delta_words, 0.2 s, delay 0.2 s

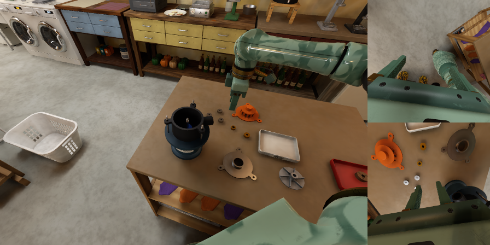R 184 398 454, -1 100 0, -25 0 -97, 36. L -508 215 91, 0 100 0, 92 0 39, 110. Base. Head -23 48. Camera 573, 0 74 67, 100 0 0

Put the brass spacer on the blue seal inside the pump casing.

R right 41 down 90 away 19 cw 8 L right 0 B500500500
